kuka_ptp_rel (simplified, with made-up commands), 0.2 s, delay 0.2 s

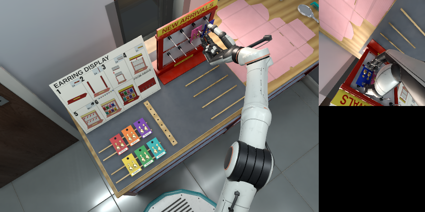R joints 52 54 58 44 58 77, 749 -572 240, 100 3 1, 1 1 -100, 64, tips 21 25 177, 33 109 178, 9 113 178, -14 61 80, -31 59 72. Torso joints 573. Base. Camera 309 -17 1096, 30 -20 -93, -56 -83 0

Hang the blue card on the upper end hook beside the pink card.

PTP_REL {A1 -0.03, A2 0.11, A3 -0.11, A4 0.01, A5 -0.02, A6 0.02}
GRIP(49.2)
SET_thumb({thumb_x -0.3, thumb_y -1.6, thumb_z -0.1})
SET_ring({ring_x 0.2, ring_y -1.3, ring_z 0.3})
